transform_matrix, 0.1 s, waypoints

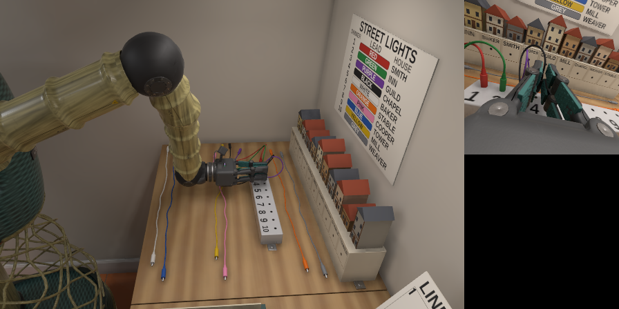R 848 -165 90, 97 -25 -1, -25 -97 -1, 9. Base. Camera 483 -939 718, 27 79 -55, 95 -32 1
matrix: 0.008 -0.253 0.967 0.848 -0.008 -0.967 -0.253 -0.165 1.000 -0.006 -0.010 0.090; gripper: 0.009
base: 0.000 0.000 0.000

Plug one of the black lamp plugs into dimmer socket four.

matrix: 0.006 -0.245 0.970 0.848 -0.009 -0.970 -0.244 -0.167 1.000 -0.007 -0.008 0.084; gripper: 0.000
